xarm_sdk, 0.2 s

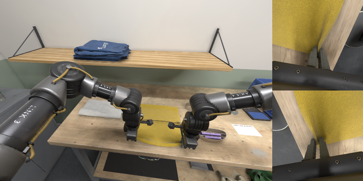R 481 -205 167, 9 0 -100, 100 -2 9, 11. L 492 58 168, 9 0 -100, -100 3 -9, 7. Base. Head 6 34. Camera 137 9 732, 82 8 -57, 10 -100 0
right.set_servo_cartesian([480.7, -205.0, 167.4, 174.6, 0.1, 88.6])
right.set_gripper_position(83)
left.set_servo_cartesian([491.8, 57.6, 168.0, -174.9, -0.1, -91.6])
left.set_gripper_position(50)
base.move(0.0, 0.0, 0.0)
head.move(5.6, 34.5)

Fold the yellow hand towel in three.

right.set_servo_cartesian([481.1, -205.1, 165.2, 175.1, 0.1, 88.6])
right.set_gripper_position(52)
left.set_servo_cartesian([491.9, 57.4, 166.7, -175.0, 0.4, -91.6])
left.set_gripper_position(42)
base.move(-0.1, 0.0, 0.0)
